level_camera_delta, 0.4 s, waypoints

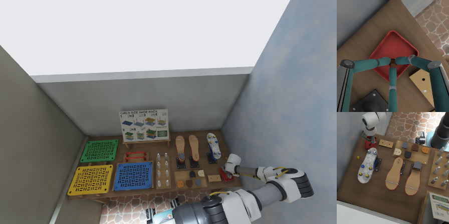R 516 1208 335, 18 98 -1, -90 16 -41, 10, tips 0 -11 199, 10 6 199, -10 6 199. Base. Camera 2033, 0 75 66, 100 1 0

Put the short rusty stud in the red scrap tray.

R501514495498502500490t500507498i491495496m510494496 B500500500
